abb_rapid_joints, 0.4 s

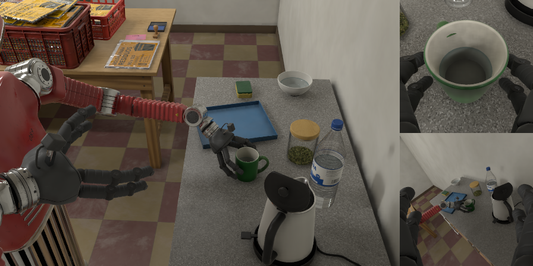R joints 56 44 9 133 -85 85 -55, 389 -198 578, 58 79 -20, 72 -61 -32, 126, tips 18 -74 147, 18 74 147, -18 74 147, -18 -74 147. L joints 20 45 -21 86 -109 38 -118, 631 346 51, 73 -40 -56, -48 -88 0, 93, tips 18 53 147, 18 -56 147, -18 -56 147, -18 56 147. Torso joints 574. Camera 575 -693 1011, -7 78 -62, 100 7 -2
T_ROB_R: MoveAbsJ [56.2,44.5,9.1,132.6,-84.8,84.6,-54.5], vmax, fine, tool0;
T_ROB_R: g_MoveTo 126.1;
T_ROB_R: Set_thumb [18.4,-73.8,146.7];
T_ROB_R: Set_index [18.4,73.6,146.7];
T_ROB_R: Set_middle [-18.4,73.6,146.7];
T_ROB_R: Set_ring [-18.4,-73.6,146.7];
T_ROB_L: MoveAbsJ [19.6,44.9,-20.8,86.1,-109.2,38.4,-118.2], vmax, fine, tool0;
T_ROB_L: g_MoveTo 92.8;
T_ROB_L: Set_thumb [18.4,53.3,146.6];
T_ROB_L: Set_index [18.4,-55.5,146.7];
T_ROB_L: Set_middle [-18.4,-55.5,146.7];
T_ROB_L: Set_ring [-18.4,55.5,146.7];
Set_torso [574.0];

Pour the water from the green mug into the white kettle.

T_ROB_R: MoveAbsJ [56.2,44.4,9.1,132.6,-84.8,84.6,-54.6], vmax, fine, tool0;
T_ROB_L: MoveAbsJ [19.9,44.5,-21.0,85.6,-109.4,38.2,-118.3], vmax, fine, tool0;
T_ROB_L: g_MoveTo 84.0;
T_ROB_L: Set_thumb [18.4,49.7,146.6];
T_ROB_L: Set_index [18.4,-49.0,146.7];
T_ROB_L: Set_middle [-18.4,-49.0,146.7];
T_ROB_L: Set_ring [-18.4,50.5,146.7];
